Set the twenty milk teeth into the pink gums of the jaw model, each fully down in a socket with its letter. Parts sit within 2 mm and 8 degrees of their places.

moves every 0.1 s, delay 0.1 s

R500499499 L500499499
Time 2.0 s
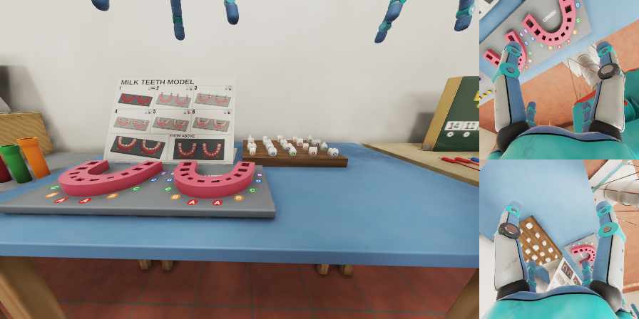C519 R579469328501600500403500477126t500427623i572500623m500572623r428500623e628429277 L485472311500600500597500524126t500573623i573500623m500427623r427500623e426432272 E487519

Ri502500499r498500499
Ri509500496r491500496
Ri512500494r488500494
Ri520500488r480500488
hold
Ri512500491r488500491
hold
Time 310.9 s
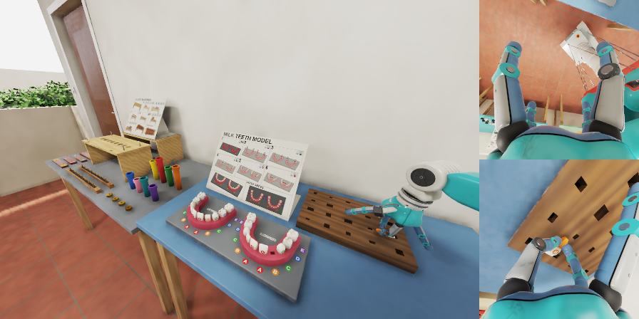C523 R614597342496598517552487585006t500496623i598500606m500516625r404500609e627535261 L447471287500600500587500549126t500573623i573500623m500427623r427500623e400447242 E471523

R501506500
R501506500
R500505500
R500503499
R500501499
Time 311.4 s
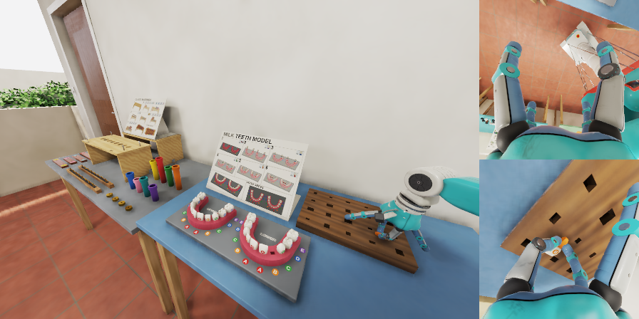C523 R614600342496598517547487587006t500496623i598500606m500516625r404500609e626535262 L447471287500600500587500549126t500573623i573500623m500427623r427500623e400447242 E471523

hold
hold
R500501500
R500503500
hold
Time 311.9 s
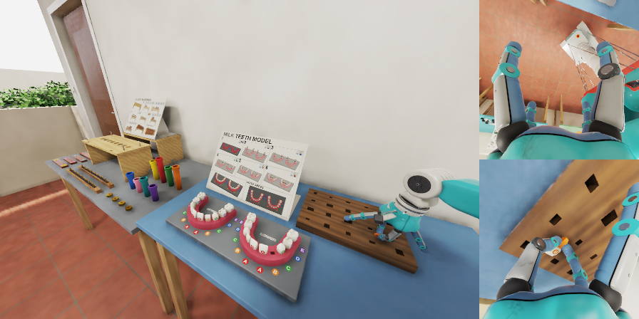C523 R614602342496598517547487587006t500496623i598500606m500516625r404500609e626536262 L447471287500600500587500549126t500573623i573500623m500427623r427500623e400447242 E471523

hold
Rt500499499
hold
Rt500499499
hold
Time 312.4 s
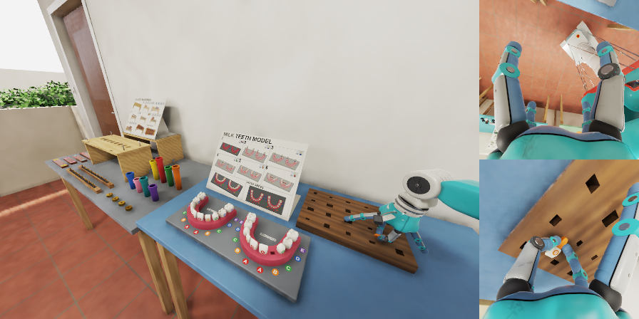C523 R614602342496598517547487587007t500494622i598500606m500515624r404500609e626536262 L447471287500600500587500549126t500573623i573500623m500427623r427500623e400447242 E471523

Rm500498499
Rm500499500r499500500
Rt500499500m500501500
Rt500498500m500503500
Rt500496500m500504500r500500501
Rt500495500m500505500r502500502
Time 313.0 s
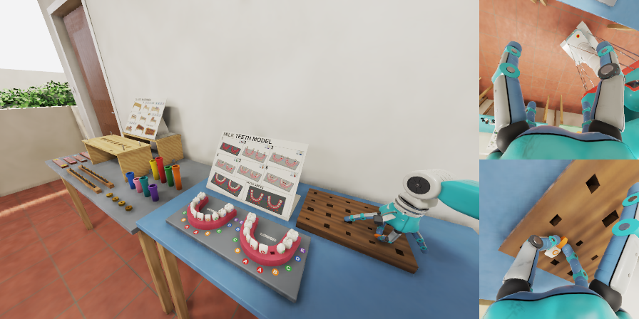C523 R614602342496598517547487587010t500493622i598500606m500517624r404500609e626536262 L447471287500600500587500549126t500573623i573500623m500427623r427500623e400447242 E471523

Rt500485501i499500501m500510499r500500501
Rt500483501m500506499
Rt500483501m500503499r498500498
Rt500486502i499500501
Ri499500501
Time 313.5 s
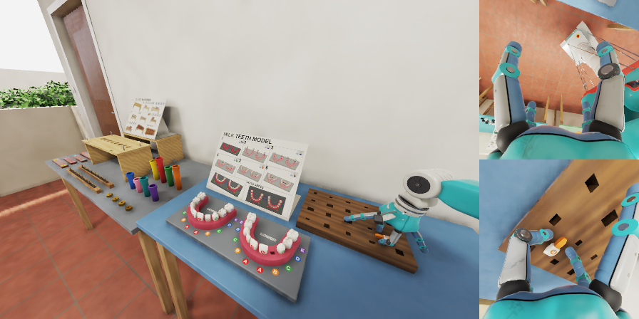C523 R614602342496598517547487587033t500477621i597500607m500524623r405500609e626536263 L447471287500600500587500549126t500573623i573500623m500427623r427500623e400447242 E471523

R500500499t500492502
R500500498
R500500498t500495502
R500499499
R500498499t500498502
R500497499t500499502
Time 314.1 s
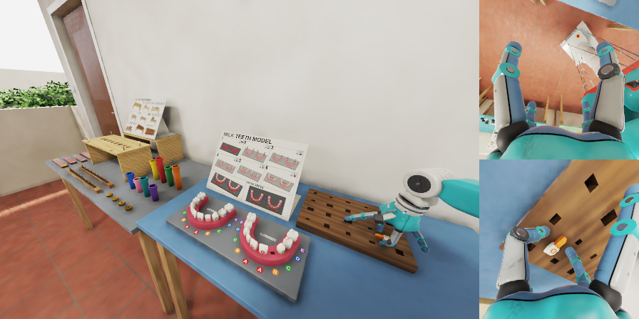C523 R614601342496598517547487587039t500471623i596500608m500524623r404500609e626535262 L447471287500600500587500549126t500573623i573500623m500427623r427500623e400447242 E471523

R500492499500500502500t500501502m500499500
R501488499500500504500t500504500
R505490499501500509500t500505499
R508494499502501513500
R511496498502501514500t500503499
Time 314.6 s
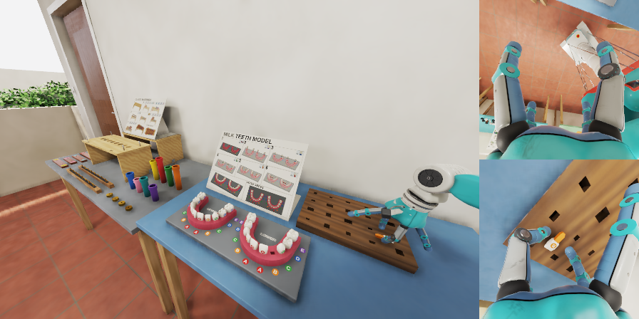C523 R615597342486597517548491587035t500475624i596500608m500523623r404500608e628534261 L447471287500600500587500549126t500573623i573500623m500427623r427500623e400447242 E471523

R511496498502501514500
R508496498502501512500
R505497499502500509500
R502498499501500505500
hold
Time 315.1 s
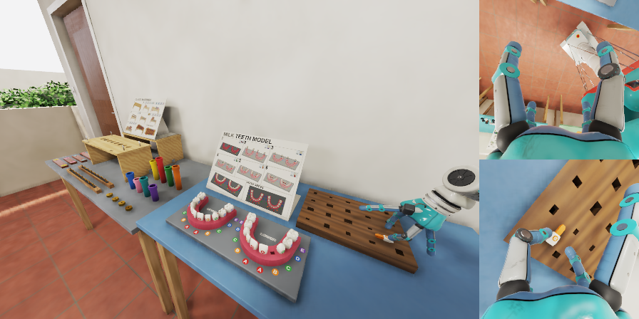C523 R619596341465592521550500586033t500477623i596500608m500523623r404500608e629534260 L447471287500600500587500549126t500573623i573500623m500427623r427500623e400447242 E471523

hold
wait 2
R501503499
R501507498500500499500
R501509498
R501509499
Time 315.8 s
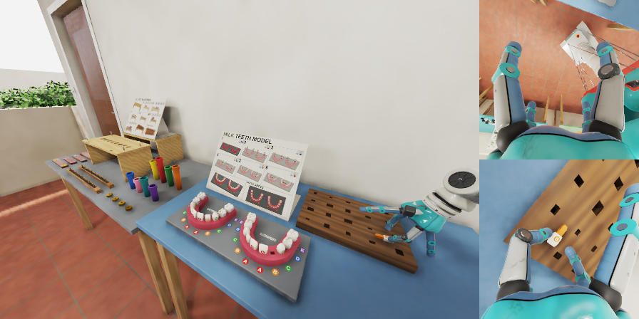C523 R619598341465592520550500586033t500477623i596500608m500523623r404500608e628534259 L447471287500600500587500549126t500573623i573500623m500427623r427500623e400447242 E471523

R500507500
R500505500
R501503499
R501501499
R500500500
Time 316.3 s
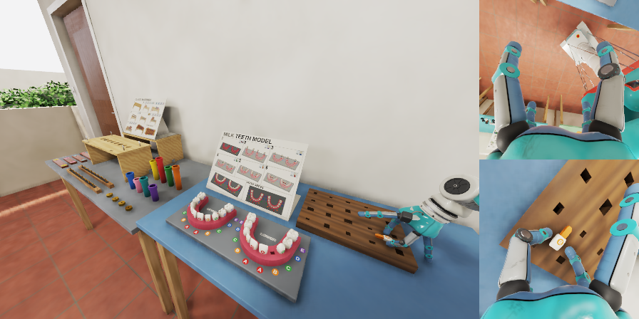C523 R619602341466592520550500586032t500477623i596500608m500523623r404500608e627535260 L447471287500600500587500549126t500573623i573500623m500427623r427500623e400447242 E471523

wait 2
R500500500t500504500m500496500
R499500500t500505500m500495500
Rt500505500m500495500
Rt500505500m500495500
Rt500505500m500495500
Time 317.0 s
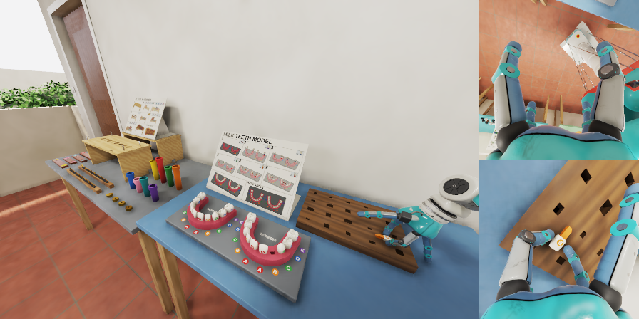C523 R619602341466592520550500586023t500482623i596500608m500518623r404500608e627535260 L447471287500600500587500549126t500573623i573500623m500427623r427500623e400447242 E471523

Rt500505500m500495500
Rt500505500m500495500
Rt500506500m500494500
Rt500503498i499500501m500496498
Rt500506496i496500503m500491495r504500503
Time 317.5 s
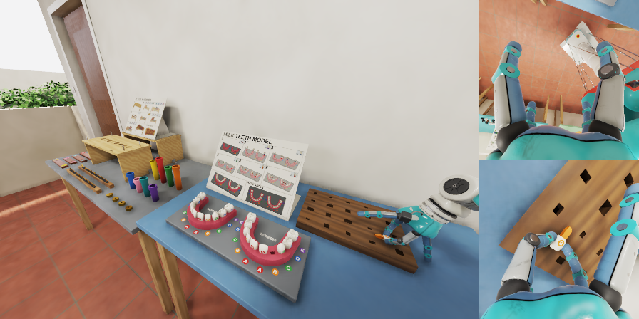C523 R619602341466592521550499586015t500486624i596500608m500515624r404500608e627535261 L447471286500600500587500549126t500573623i573500623m500427623r427500623e400447242 E471523

Ri495500504r505500504
Rt500508497i495500504m500489495r505500504
R500499499t500507497i495500504m500490496r505500504
R500497499i495500504r505500504
R500495500t500506497i494500504m500491496r505500504
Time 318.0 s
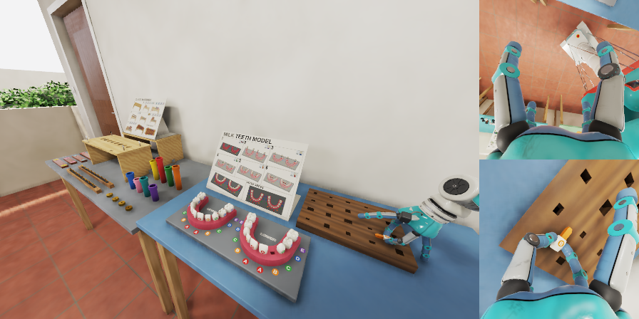C523 R619602341466592520550500586013t500487623i590500613m500514623r410500613e627535260 L447471287500600500587500549126t500573623i573500623m500427623r427500623e400447242 E471523

R501492500t500504498i494500504m500493497r506500504
R501493500r504500502
R500495500i499500501r501500501
Rt500505498
R500498499
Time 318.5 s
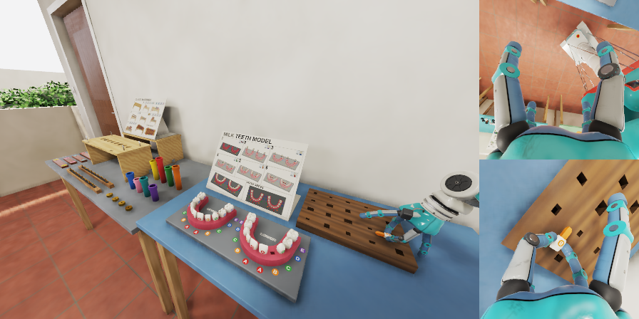C523 R619599341466592520550499586014t500486623i585500617m500514624r415500617e628535260 L447471287500600500587500549126t500573623i573500623m500427623r427500623e400447242 E471523

Ri501500499r499500499
Rr497500498
hold
Rr499500499
R500498500500499500500r498500499
R500496500500496498500
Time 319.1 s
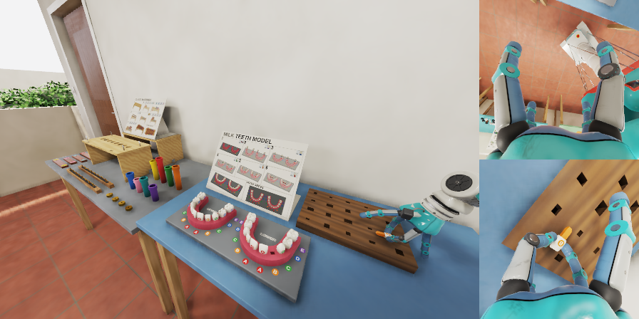C523 R619599341466592520550500586014t500486624i586500616m500514624r411500615e628535260 L447471287500600500587500549126t500573623i573500623m500427623r427500623e400447242 E471523

R499494501501493496500r501500500
R497493501502490493500r501500500
R495494501503487491500
R494494502503485491500r501500501
R494494504503485491500
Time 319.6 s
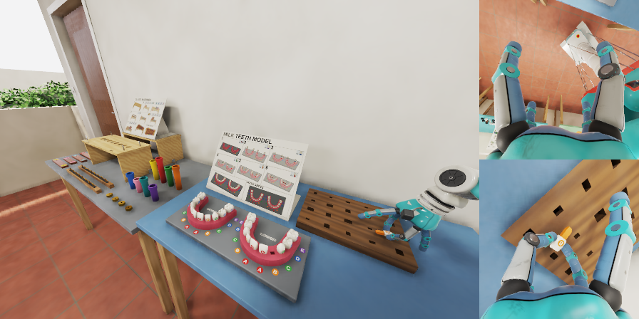C523 R618597341472594518536493593014t500486624i586500616m500514624r412500615e629533261 L447471287500600500587500549126t500573623i573500623m500427623r427500623e400447242 E471523

R492495504503485491500
R491496504503484491500
R491496504503485490500
R490496504503485490500
R490496505503485491500
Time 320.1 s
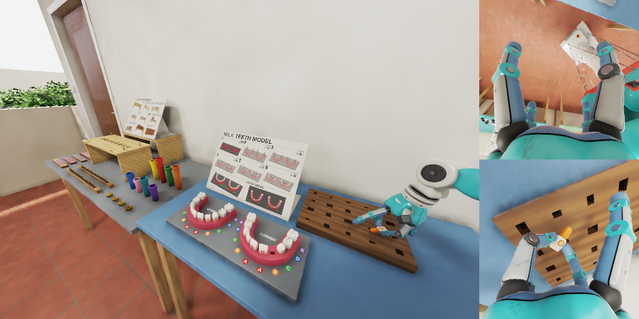C523 R613595344486597517502483599014t500486624i586500616m500514624r413500616e631530265 L447471287500600500587500549126t500573623i573500623m500427623r427500623e400447242 E471523

R489496505503485491500
R489497505503485491500
R489497505502485491500
R489497504502485491500
R489498504503485491500
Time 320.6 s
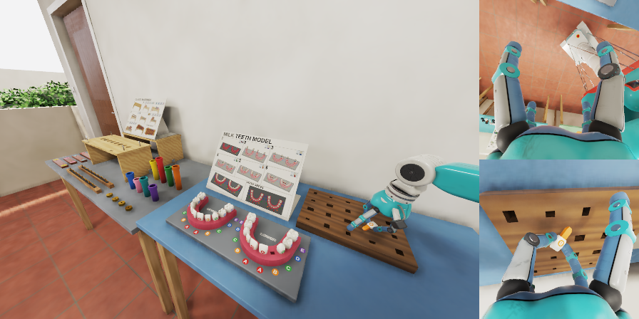C523 R607594347498598520470481593014t500486624i586500616m500514624r413500616e632528269 L447471287500600500587500549126t500573623i573500623m500427623r427500623e400447242 E471523

R489498505503485491500
R489498504503485490500
R490499504503485490500
R490500504503485491500
R491500503503485491500
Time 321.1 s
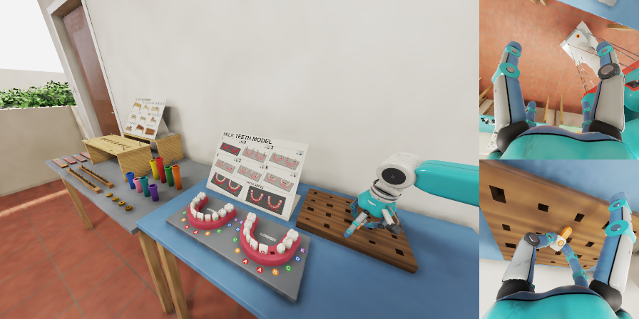C523 R601594350509596526441484579014t500486624i586500616m500514624r413500616e631527274 L447471287500600500587500549126t500573623i573500623m500427623r427500623e400447242 E471523

R492500503503485491500
R493501503503485491500
R493501502503485491500
R494501501503487492500
R495502501502489493500
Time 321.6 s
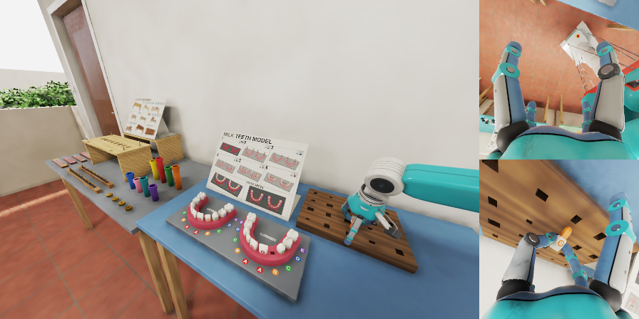C523 R598595351516593534420491560014t500486624i586500616m500514624r413500616e630526276 L447471287500600500587500549126t500573623i573500623m500427623r427500623e400447242 E471523

R497504501501492495500
R499504500501495497500
R500502499
R500500499
hold
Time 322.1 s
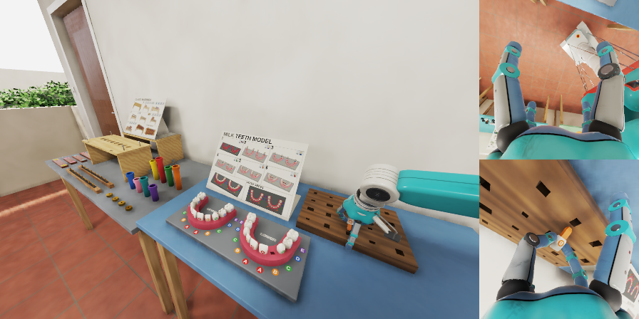C523 R596597352518590539413497549014t500486624i586500616m500514624r413500616e630526277 L447471287500600500587500549126t500573623i573500623m500427623r427500623e400447242 E471523

hold
R500500499500500501500
R499502498
R498503497500501501500
R498504496
R498505495
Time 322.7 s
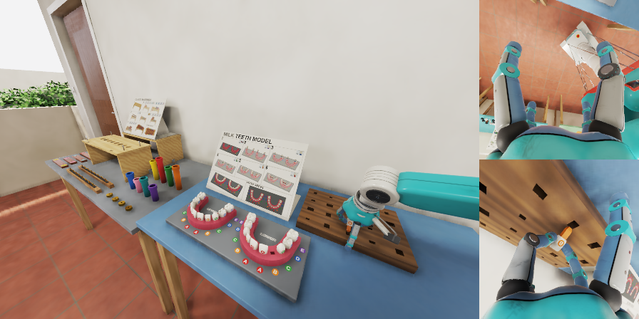C523 R595598351517590539413495549014t500486624i586500616m500514624r413500616e629527277 L447471287500600500587500549126t500573623i573500623m500427623r427500623e400447242 E471523

R498504495
R499504496
R499504497
R499502497
R498500497
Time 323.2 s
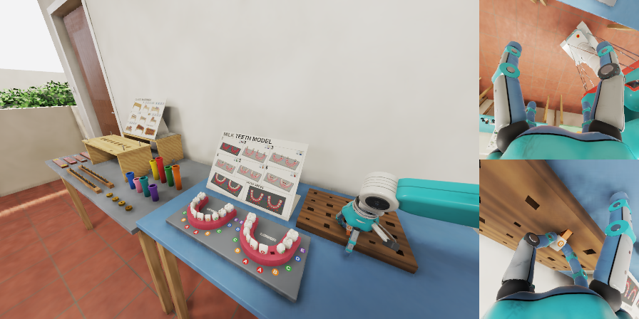C523 R594601349517590539413495549014t500486624i586500616m500514624r413500616e628529275 L447471287500600500587500549126t500573623i573500623m500427623r427500623e400447242 E471523

R499500497
R499500497
R499500497
R499500497
R499499498
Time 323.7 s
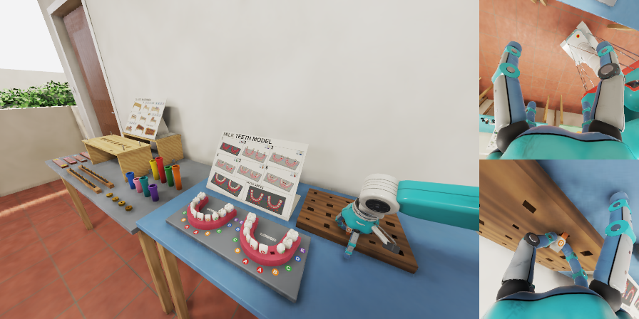C523 R594601348517590539413495549014t500487624i586500616m500514624r413500616e628529275 L447471287500600500587500549126t500573623i573500623m500427623r427500623e400447242 E471523

R499499498
hold
hold
R500499499
hold
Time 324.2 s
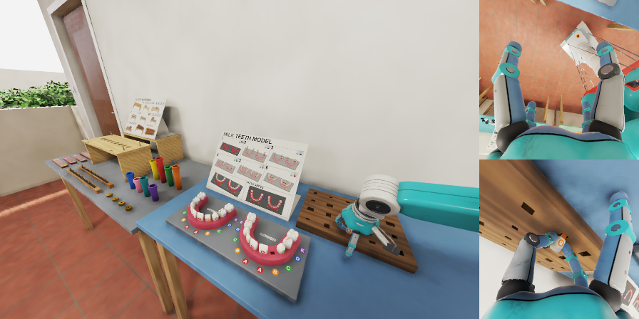C523 R593601347517590539413495549014t500487624i586500616m500514624r413500616e628529274 L447471287500600500587500549126t500573623i573500623m500427623r427500623e400447242 E471523

hold
R500499500
hold
hold
Rt500504499m500495498
